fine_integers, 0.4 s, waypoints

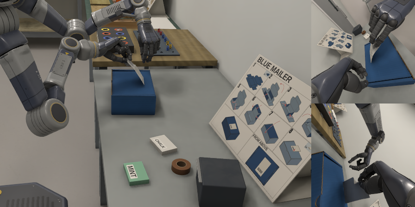R 498 11 167, 81 -10 -58, 48 68 55, 0, tips 14 44 123, 24 51 124, 5 50 123, -10 43 56, -22 42 51. L 587 102 137, -1 0 -100, -20 98 0, 9, tips 15 -35 124, 23 -58 125, 6 -59 126, -9 -40 66, -21 -39 60. Base. Camera 255 -1266 649, 25 86 -45, 97 -24 7
49833,1127,16721,9380,20059,3507,0,1417,4420,12259,2371,5069,12421,493,5022,12331,-1037,4293,5594,-2211,4209,5057,58710,10219,13724,3215,-31174,-16,866,1471,-3483,12440,2338,-5829,12536,619,-5869,12556,-945,-4000,6563,-2144,-3917,5968,0,0,0

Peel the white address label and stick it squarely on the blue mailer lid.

49349,1249,14721,8884,19151,3833,0,1431,5026,12066,2278,4776,12332,513,4531,12042,-1072,4242,5573,-2139,4111,5137,58563,9637,13724,3216,-31173,-21,867,1454,-3473,12439,2335,-5825,12537,621,-5860,12558,-958,-3985,6604,-2089,-3919,6037,15,39,-4
